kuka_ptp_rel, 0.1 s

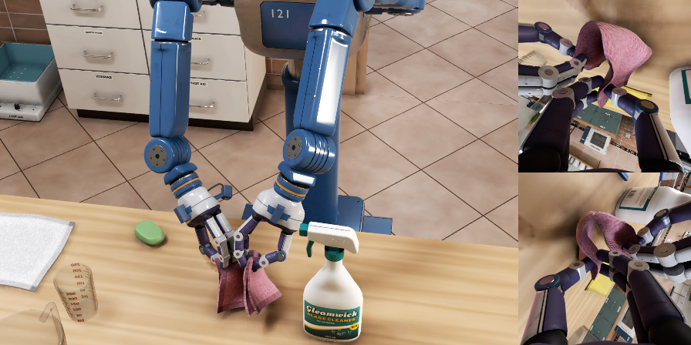R joints 121 -6 90 111 -37 -152, 699 -54 94, 54 58 -61, 27 56 78, 2, tips 0 -23 144, 12 -4 145, -12 -4 145. L joints 125 -18 76 64 -26 -131, 717 0 116, 43 -39 -82, 16 92 -35, 1, tips 0 7 145, 12 -9 148, -12 -14 145. Torso joints 778. Camera 1586 227 1113, -73 -17 -66, -19 98 -5

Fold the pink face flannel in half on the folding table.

R: PTP_REL {A1 -0.64, A2 1.00, A3 0.09, A4 -0.23, A5 -0.25, A6 -0.09}
R: GRIP(0.0)
L: PTP_REL {A1 -1.12, A2 -0.29, A3 -1.98, A4 -1.94, A5 -1.28, A6 0.35}
L: GRIP(0.0)
